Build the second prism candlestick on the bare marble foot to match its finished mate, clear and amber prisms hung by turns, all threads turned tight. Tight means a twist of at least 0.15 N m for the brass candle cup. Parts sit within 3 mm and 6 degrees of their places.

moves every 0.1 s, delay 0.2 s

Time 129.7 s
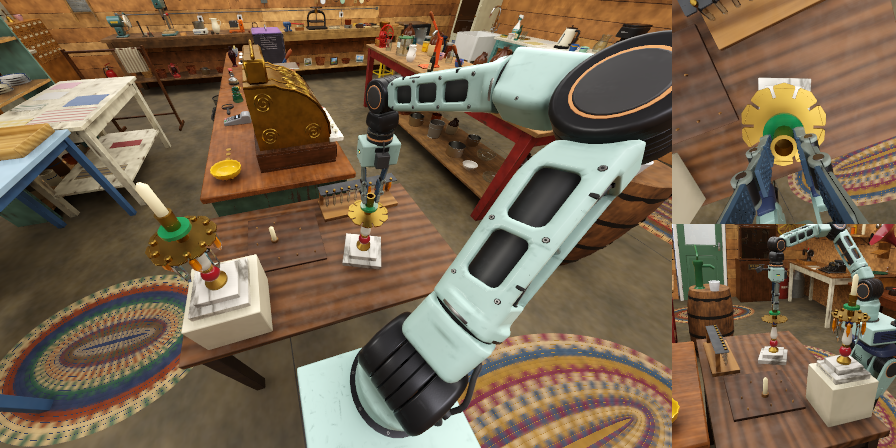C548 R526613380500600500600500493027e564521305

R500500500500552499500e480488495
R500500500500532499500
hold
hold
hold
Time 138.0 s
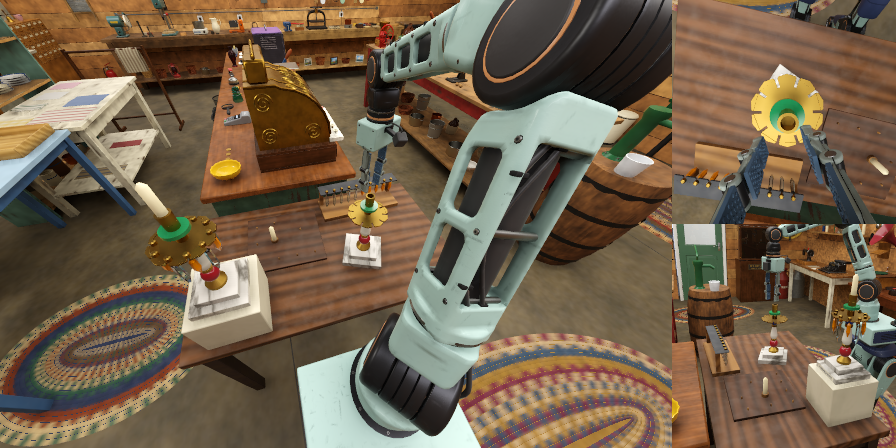C548 R525602387500600500434500425044e542512303

R499502512500482500500
R499502512500482500500
R499503512500482501500
R499504512500482500500
R499504511501482500500e508509511
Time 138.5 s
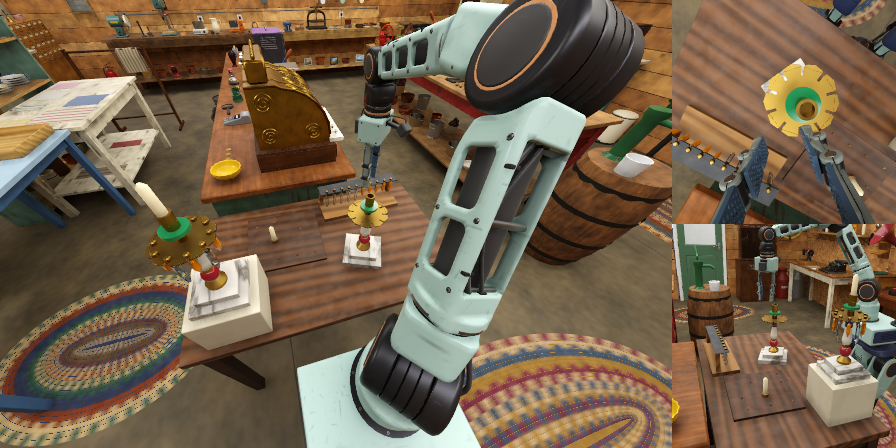C548 R525603393500600500461500408044e545516310

R499504511501482500500
R500505511500482500500
R499505510500482500500
R498505510500482500500
R498505510500482501500
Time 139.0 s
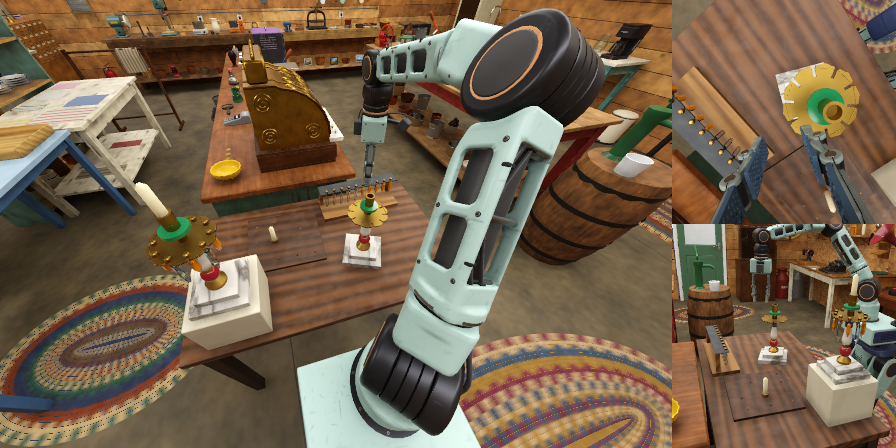C548 R524606400500600500499500400044e548521317

R499505510501482500500
R500506509501482500500
R499506509500482500500
R500507510500482500500e506512511
R499506510500482500500e506512510
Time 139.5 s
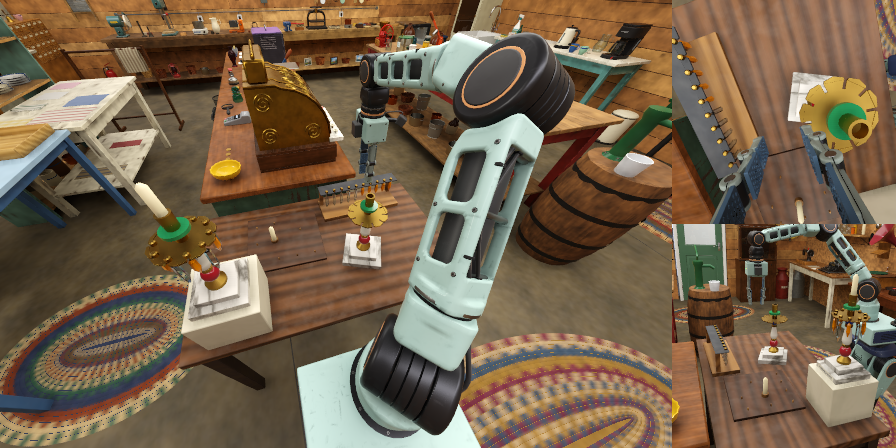C548 R524608405500600500530500405044e550526323

R500506509501482500500
R499507508501482500500
R499508508500482500500
R499508509500482500500
R499508509500482500500
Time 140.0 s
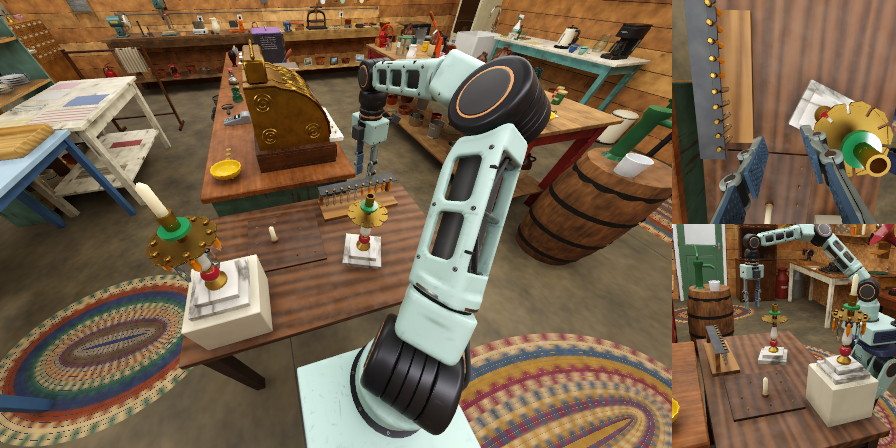C548 R523612409500600500561500421044e552532328

R499508508500482500500
R499508508500482501500e504512508
R500509508501482500500e505512508
R500510507501482500500
R499510507500482500500
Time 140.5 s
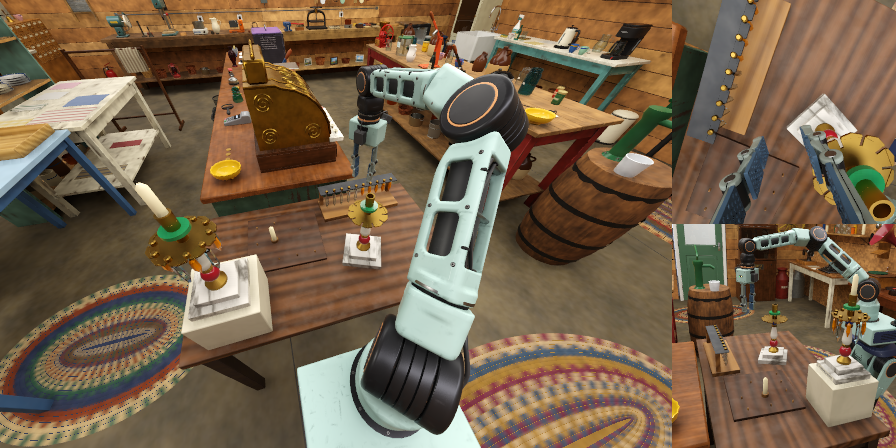C548 R523617414500600500585500447044e553539333

R499511507500481500500
R499511506500482500500
R499511506500482500500
R499513506501482500500
R500514505501482500500
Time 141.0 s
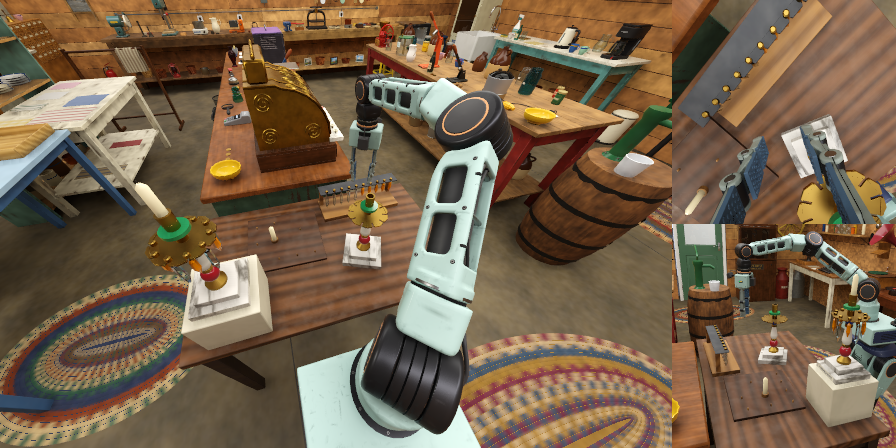C548 R522622418500600500598500479044e553545337

R501514503500482500500
R500514503500484500500e505512505
R500512502500487500500
R500508500500491500500
R500503500
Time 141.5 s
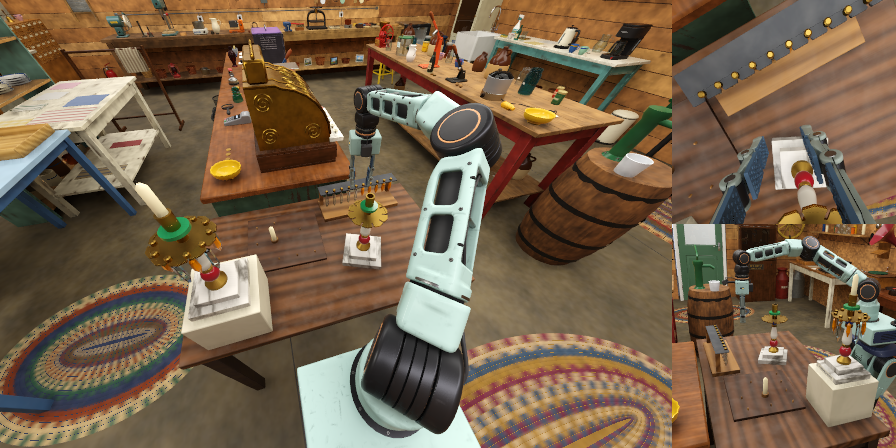C548 R522630420500600500599500513044e555550339

hold
hold
B501498500
B504493500
B509485501
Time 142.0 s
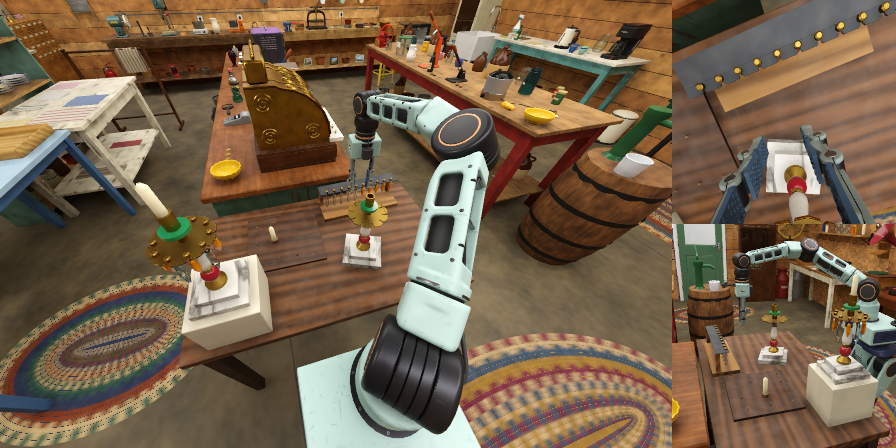C548 R522631420500600500598500518044e555551340

B514478501
B517473501
B519470501
B520468502
B519469502
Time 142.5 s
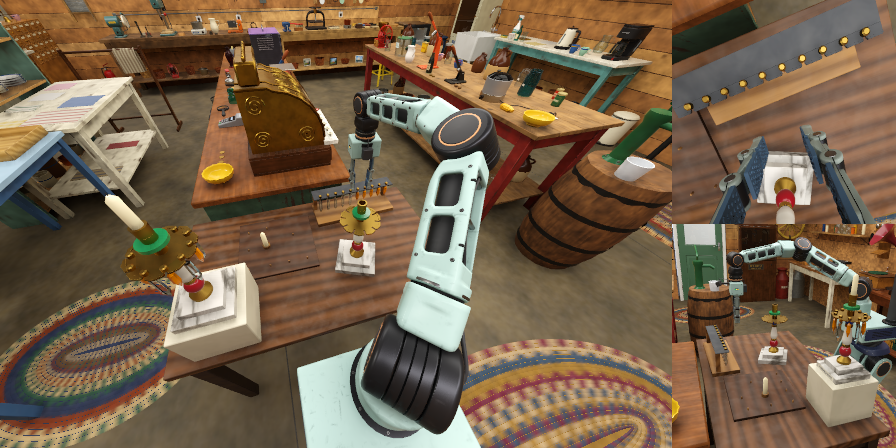C548 R522631420500600500598500518044e555550340

B516473501
B513478501
B510485501
R499500500 B505492500
hold
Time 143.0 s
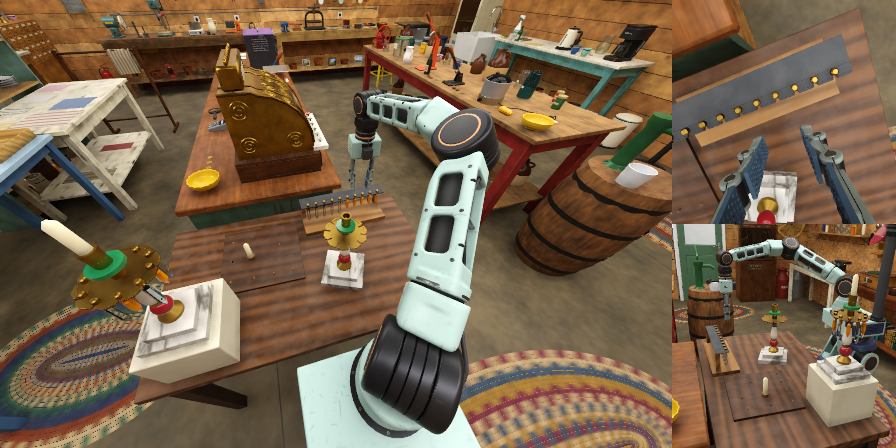C548 R522632420500600500598500518044e554551339

hold
hold
hold
hold
hold
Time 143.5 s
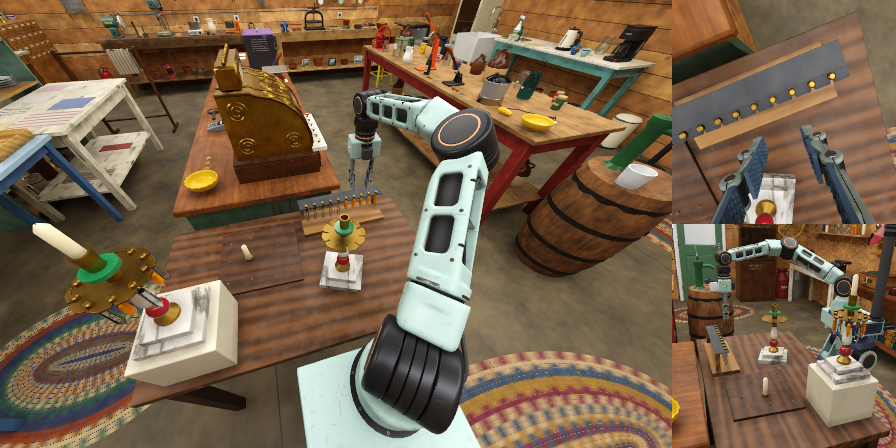C548 R522632420500600500598500518044e555551340

R496497502500498500500
R491496506500496500477
R483505511500493500500
R478518514500490500500
R478528514500488500500
R483533511501488500500
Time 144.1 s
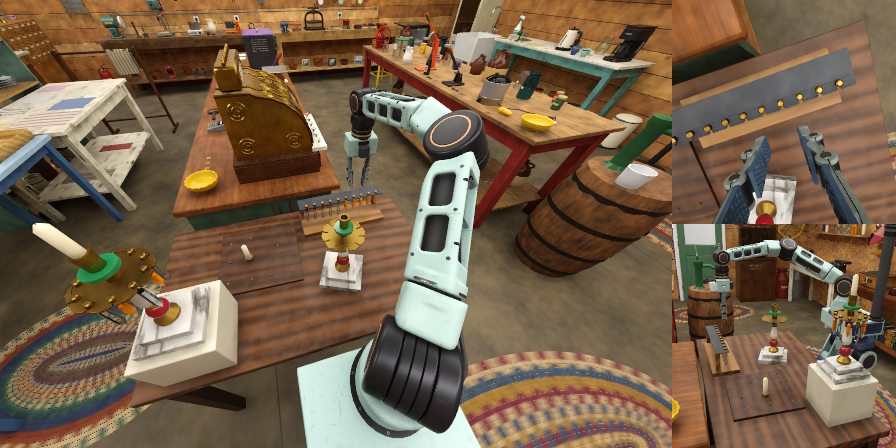C548 R517633424500600500597500526025e549555344

R491528506501491500500
R497518503501495500500
R499508501501498500500
hold
hold
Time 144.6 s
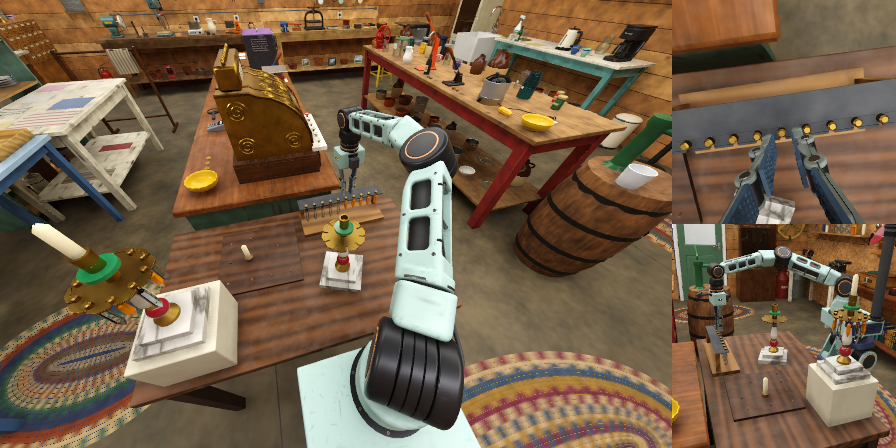C548 R511646428500600500591500541021e545563348

hold
R499505500
R498510499500499500500e503507502
R499512499
R500510500
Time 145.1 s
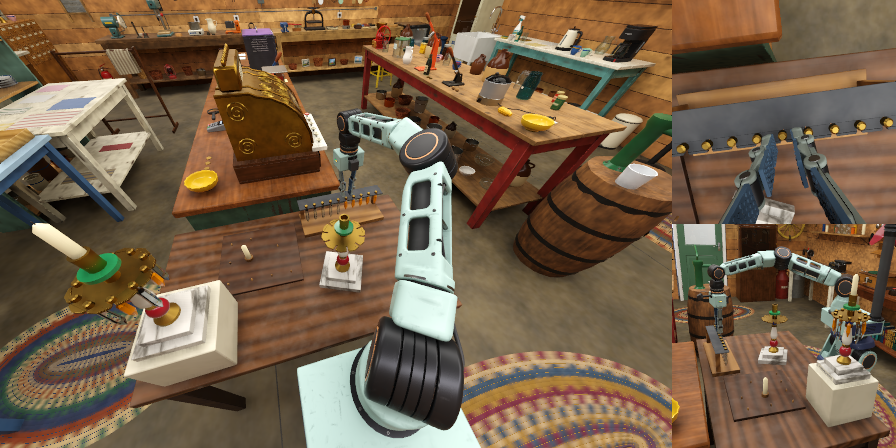C548 R510649428500600500591500542021e545564348

R500506500
hold
hold
R500500500500500500486
hold
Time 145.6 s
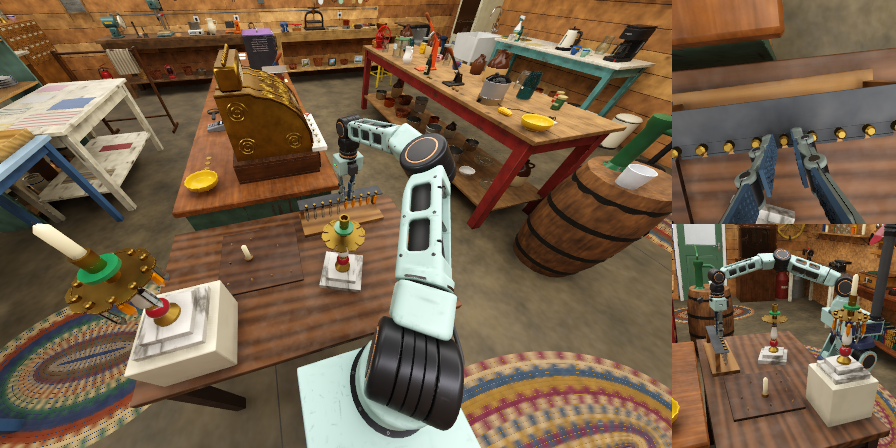C548 R510652427500600500591500542021e546565349

hold
hold
hold
R501498500
R501496499
R502496495
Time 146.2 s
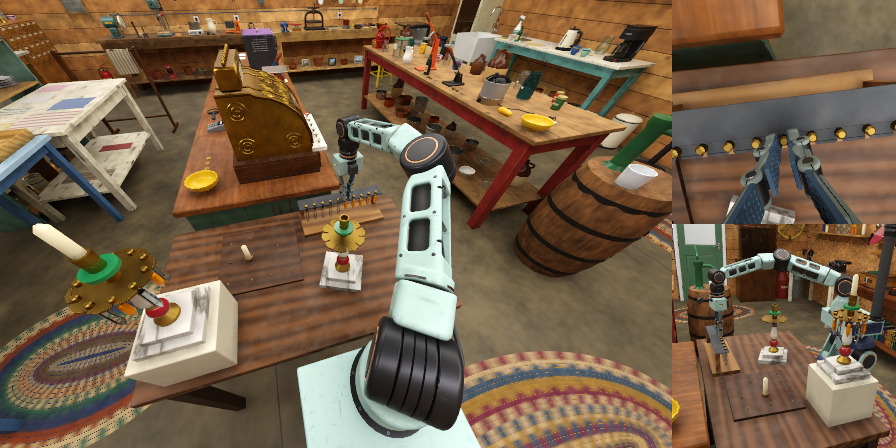C548 R510651427500600500591500542012e546565349

R503498490
R504500487
R504499486
R502494484499498501500
R498488479499496501500
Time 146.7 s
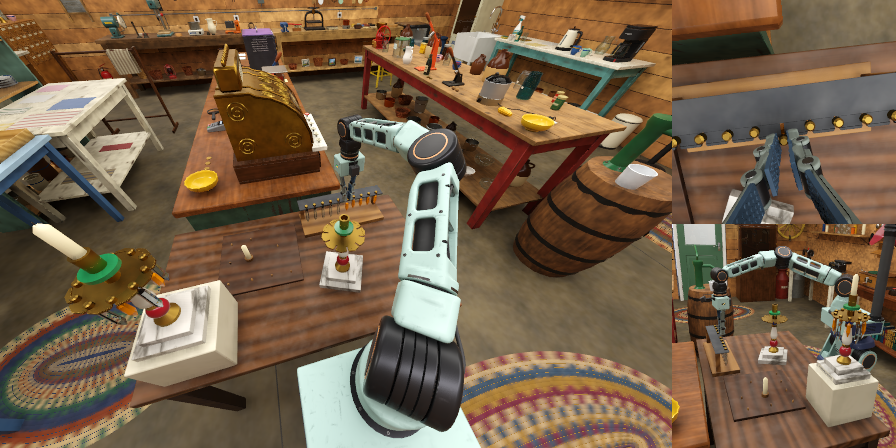C548 R512650422500600501591500542012e550560346

R492482471500493500500
R485478464500490500500e511474482
R481478461499488500500e509476482
R479480460499487500500e505478484
R478481460499487500500e503479485
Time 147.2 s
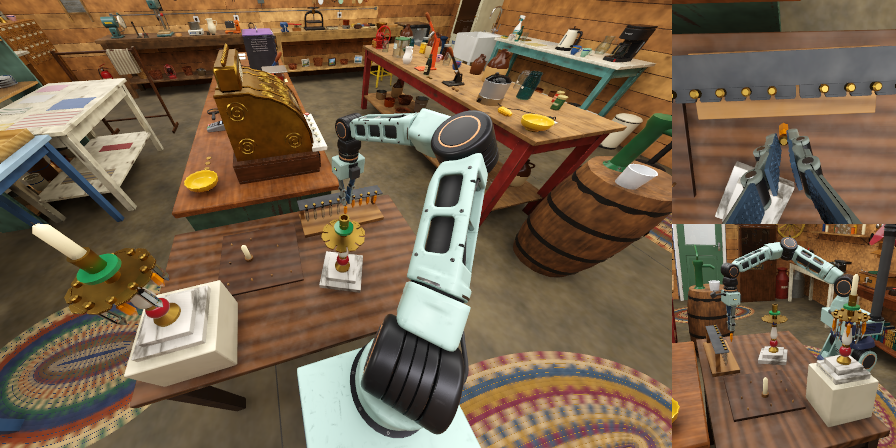C548 R507642408500600501585500553012e557547337

R477482460499486500500e501480485
R477483460499486500500e500482486
R478483460499487500500e500483486
R478483458498487500500e499483486
R480485458498487500500e499485486
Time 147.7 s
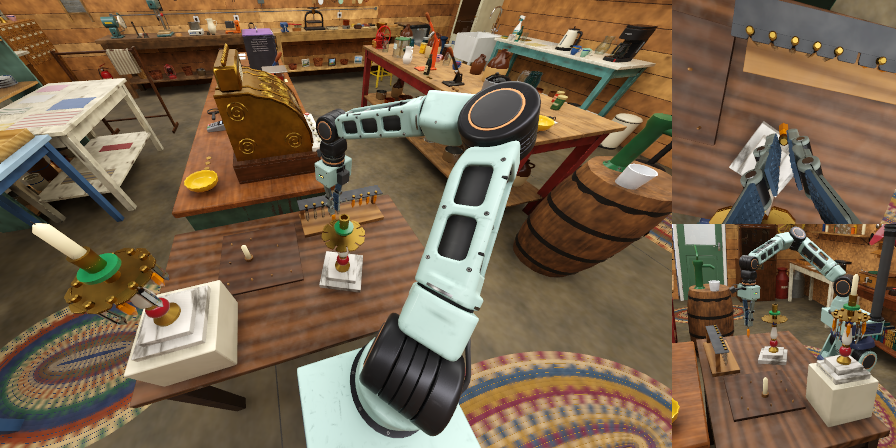C548 R495632385500600501568499573012e558535327

R483487459499488500500e500486485
R487489461499491501500e502487485
R493493470499494501500e504491488
R499496481499496500500e504496492
R501498491
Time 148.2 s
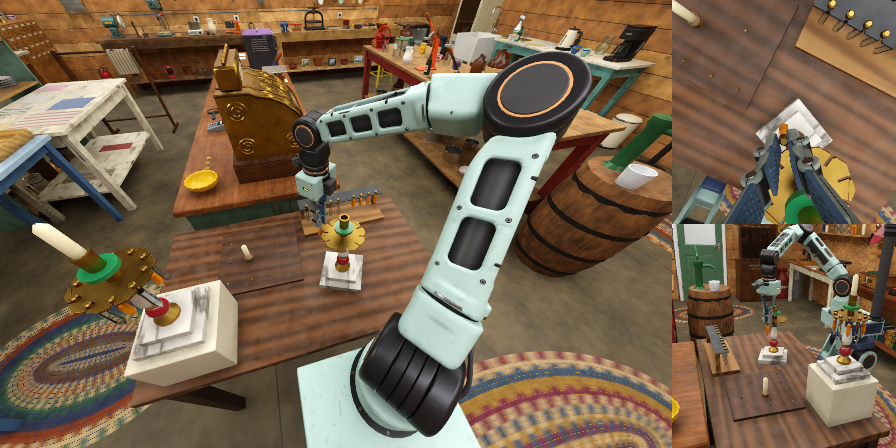C548 R486625363500600501552499586012e558527319

hold
hold
hold
R502501502
R505502503
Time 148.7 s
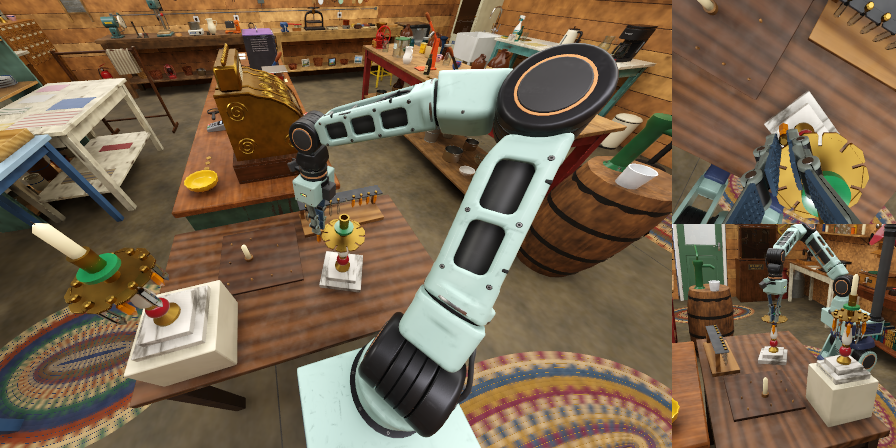C548 R486624360500600500550500587012e559527318

R508501501
R510500499
R510500499
R508501499
R506502499
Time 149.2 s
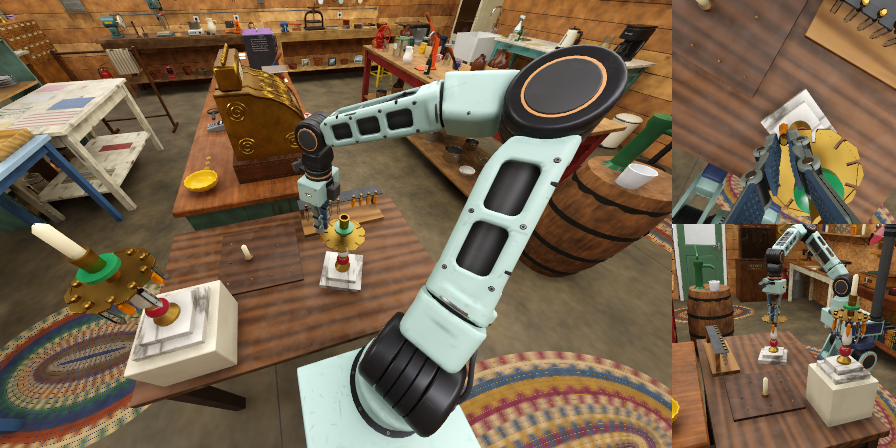C548 R490624360500600500550500587012e561527316

R503503500
hold
R500502500500500500510
R500501500500500500506
hold
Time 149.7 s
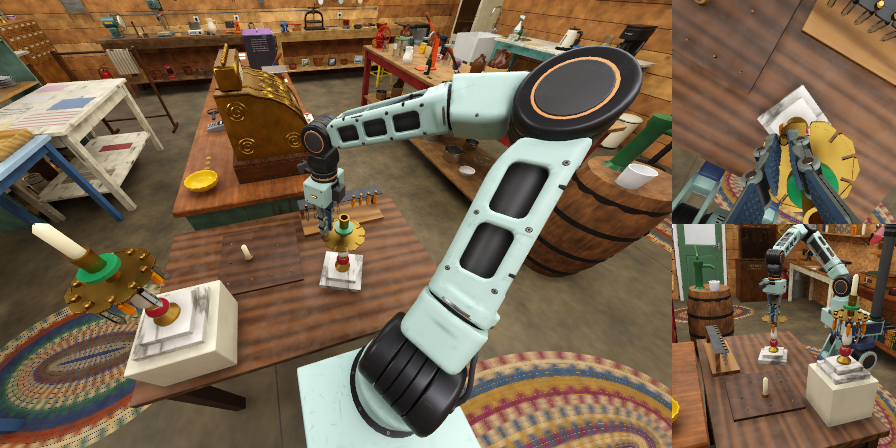C548 R492625360500600500550500587012e562527315

hold
R500499500
R500492500
R500485503500501500500
R499484514500504500500
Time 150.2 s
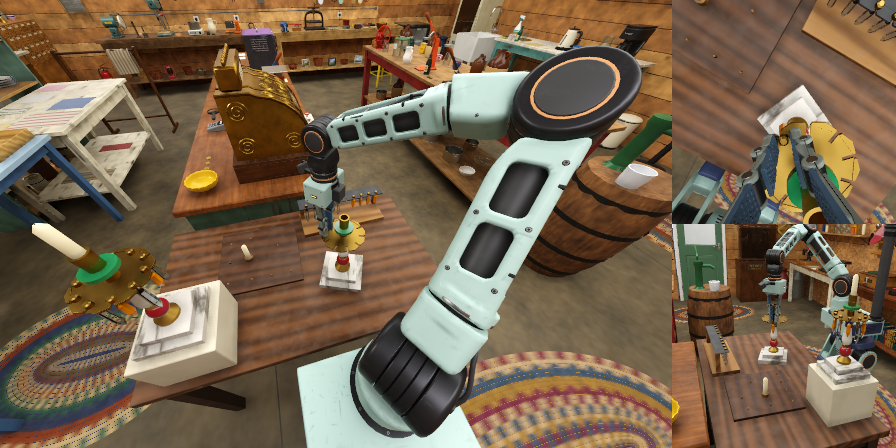C548 R492623360500600500550500587018e562527315

R496489527500508500500e492505512
R495498540500512500500e487511523
R494507549500514500503e483516529
R494513551500516500500e480519531
R494517550501517500500e479521530
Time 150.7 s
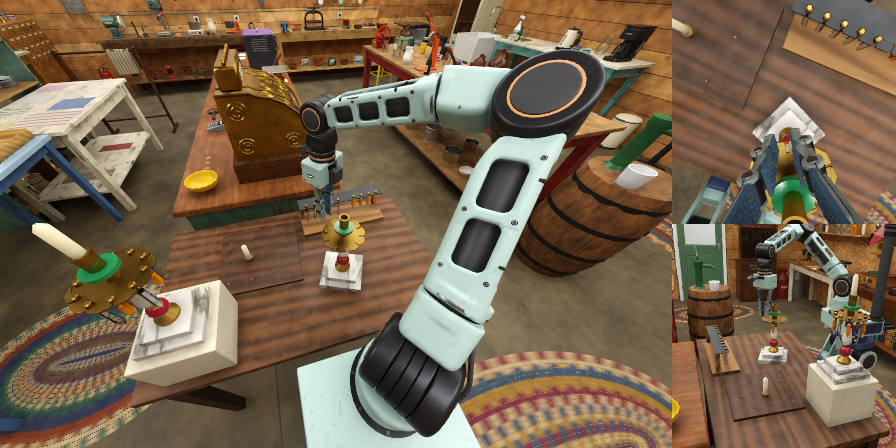C548 R490621377500600499564501577018e557531323

R494520550501518500500e479524529
R494522550501518500500e477527529
R494524549502518500500e476528527
R495527547502517499500e476530525
R495529543502515500500e476531523
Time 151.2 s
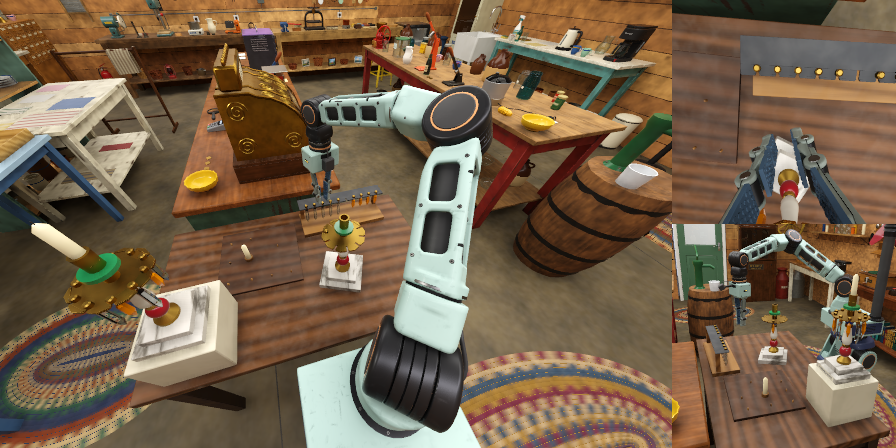C548 R487631404500600499586501552021e544545340

R495531537502514500500e478531519
R497526524502510500500
R498520513501506500500
R500510505
hold
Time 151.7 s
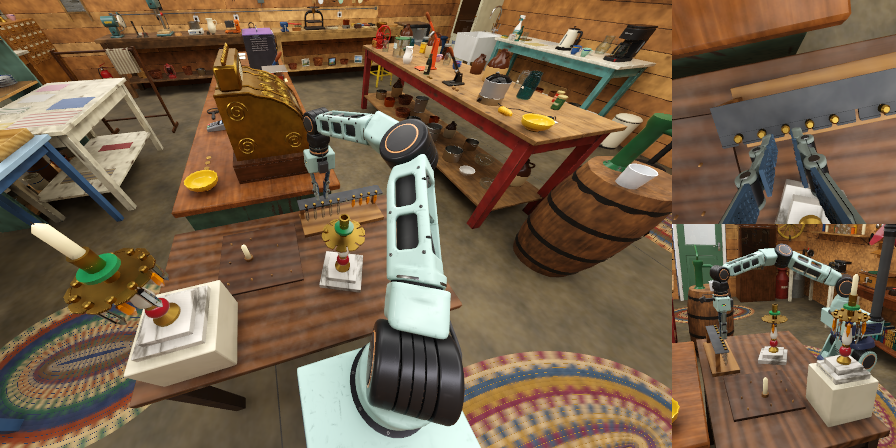C548 R485646420500600499595500532021e533560349

hold
R500500500501500500500
hold
R501503500
R502508499
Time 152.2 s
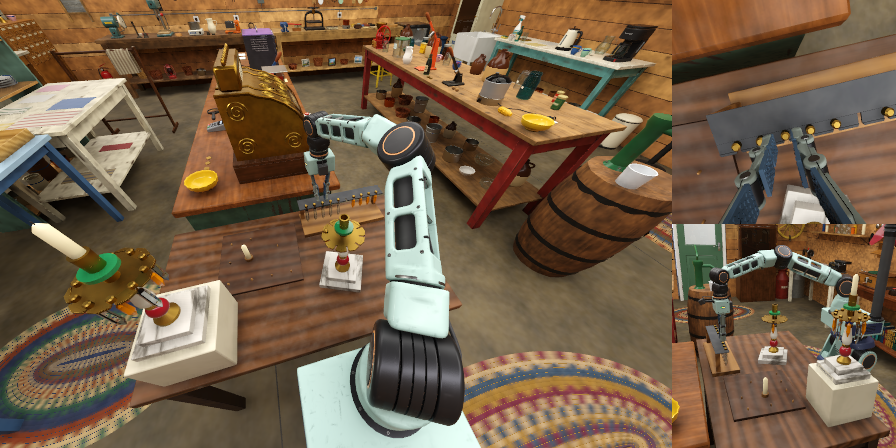C548 R485647420500600500595500532021e534560349

R502511499
R500511499
R500508500
R500504500
R500501500
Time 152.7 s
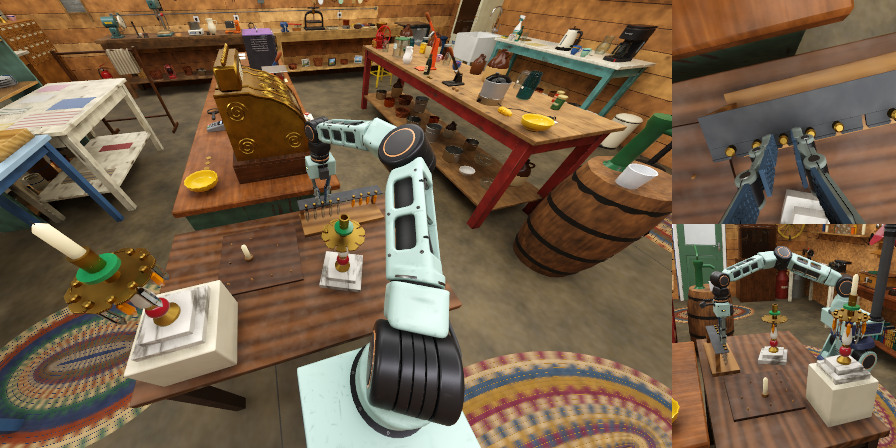C548 R486651420500600500595500532021e534561350

R499501499500500500486
hold
R500500500
hold
R500499500
